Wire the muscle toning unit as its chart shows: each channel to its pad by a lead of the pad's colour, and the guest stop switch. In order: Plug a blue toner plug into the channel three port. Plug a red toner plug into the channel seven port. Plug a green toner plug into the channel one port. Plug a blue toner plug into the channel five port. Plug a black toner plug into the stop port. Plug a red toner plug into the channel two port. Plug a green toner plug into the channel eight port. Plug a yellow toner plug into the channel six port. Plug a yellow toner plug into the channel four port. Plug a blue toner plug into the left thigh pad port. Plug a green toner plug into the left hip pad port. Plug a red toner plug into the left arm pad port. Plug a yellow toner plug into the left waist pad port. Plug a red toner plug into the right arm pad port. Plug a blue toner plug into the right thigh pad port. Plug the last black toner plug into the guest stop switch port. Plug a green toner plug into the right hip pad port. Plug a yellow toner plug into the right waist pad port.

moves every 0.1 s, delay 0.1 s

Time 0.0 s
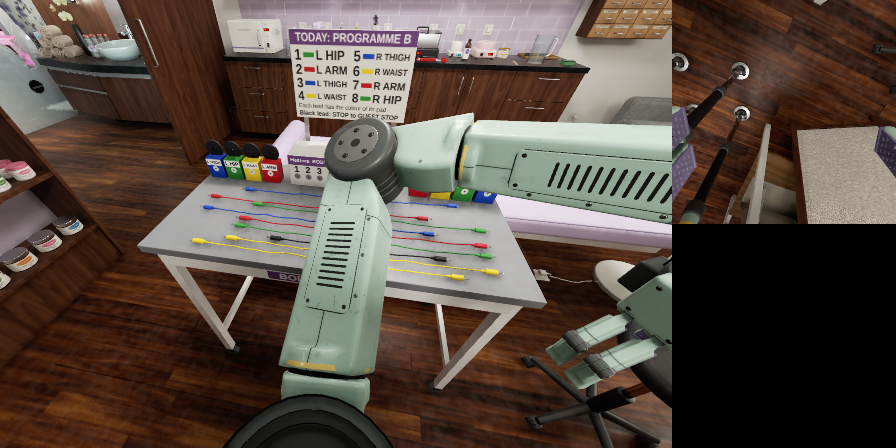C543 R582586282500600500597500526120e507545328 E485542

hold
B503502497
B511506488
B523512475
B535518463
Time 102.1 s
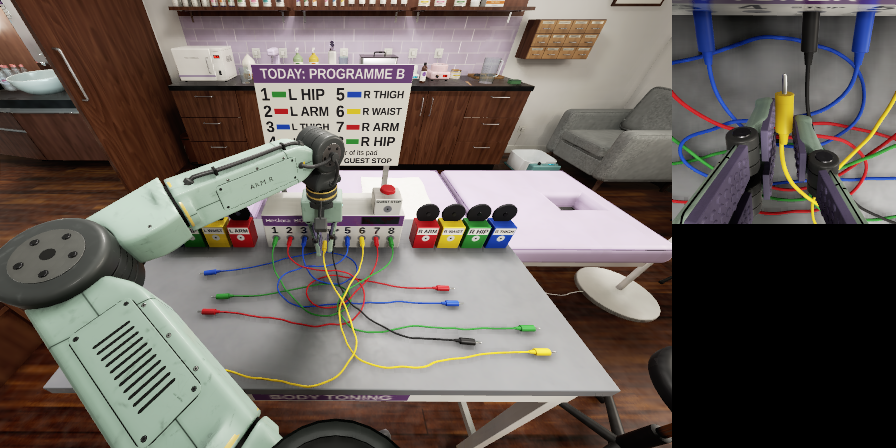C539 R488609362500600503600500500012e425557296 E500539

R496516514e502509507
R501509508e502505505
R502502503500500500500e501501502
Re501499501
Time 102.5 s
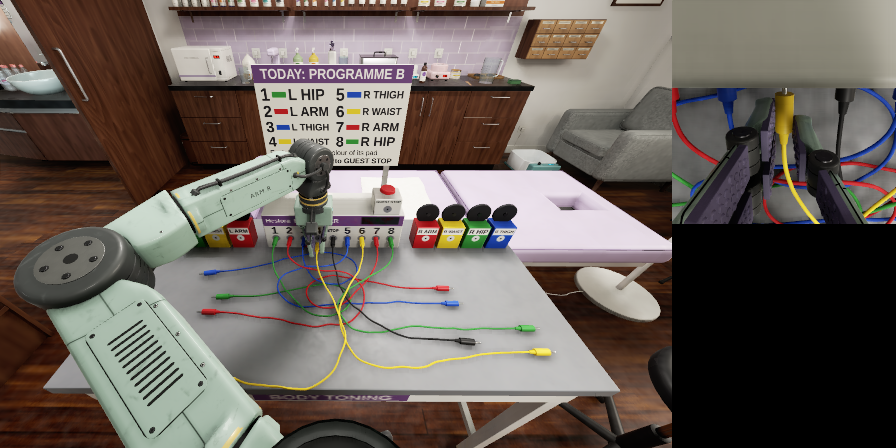C539 R484617368500600503600500500012e426561298 E500539

hold
R500500500
R500500503
R500499506
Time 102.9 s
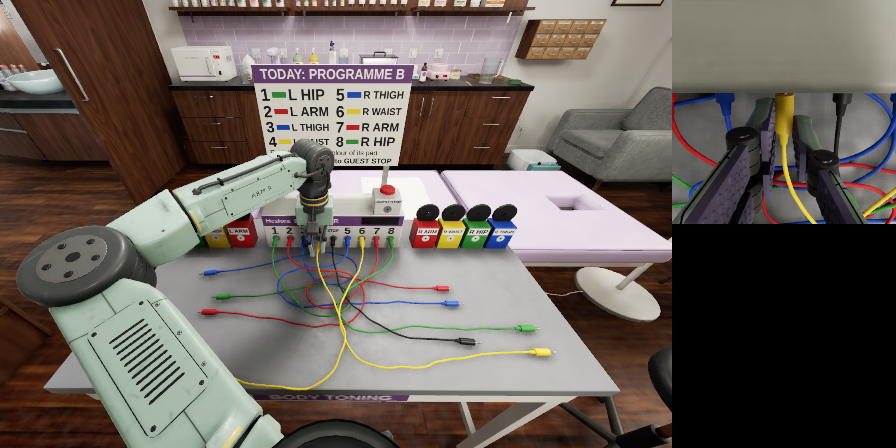C539 R484616369500600503600500500012e426561298 E500539

R500500509
R500500511
R500500514
R500500516
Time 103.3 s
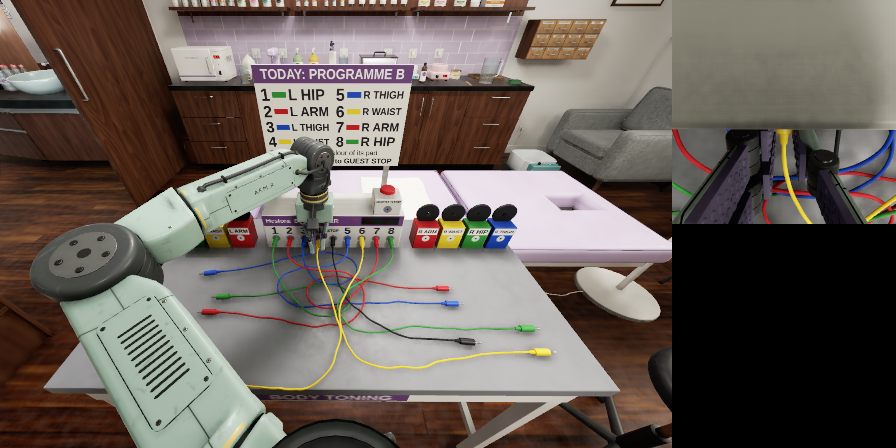C539 R484616373500600502600500500012e428562302 E500539

R500500512
hold
hold
R500500502
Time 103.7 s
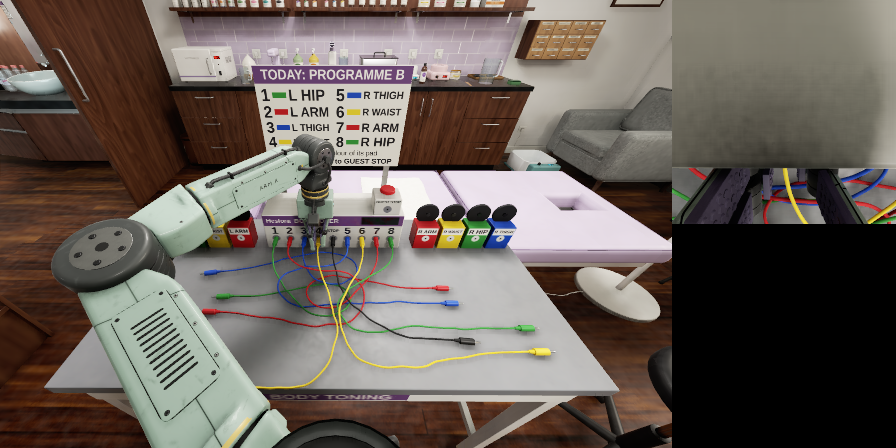C539 R484616375500600500600500500012e429562303 E500539

R500500499
R500500498
hold
hold
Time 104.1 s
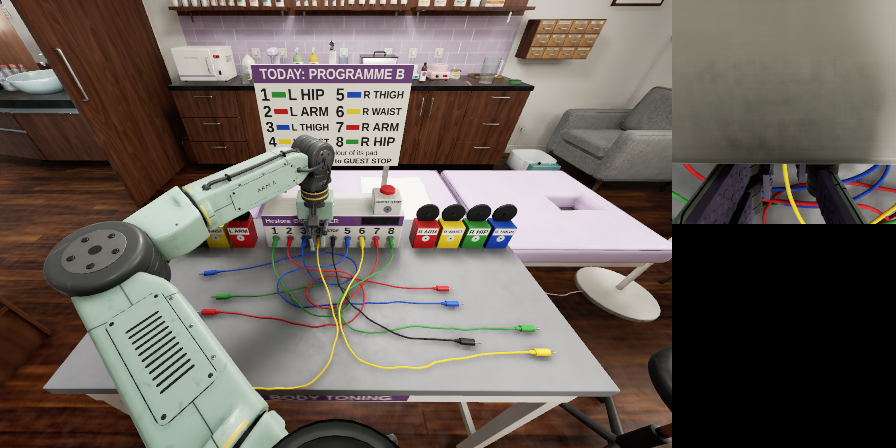C539 R484617374500600503600500500012e428562302 E500539

R500499499500500500514
R500499499500500500506
hold
hold
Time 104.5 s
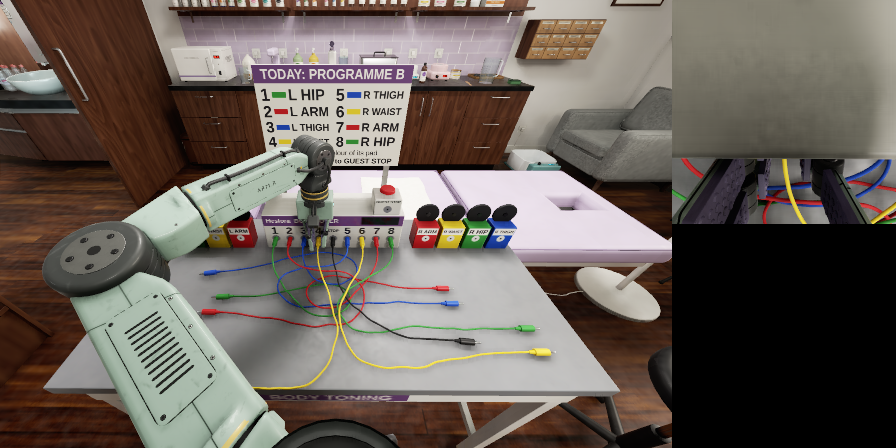C539 R484616374500600503600500500018e428562302 E500539

R500499499
R499491495e499491495
R495483491500499500500
R483479487500490500500
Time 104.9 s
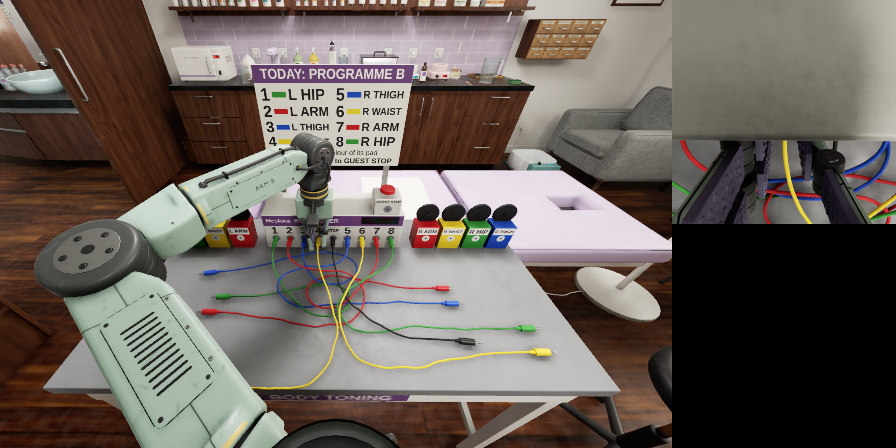C539 R484614373500600503600500500018e428561301 E500539

R470481484500480500500
R457486484500471500500e483489468
R450493486500466500500e483491466
R446499488500463500500e485494467
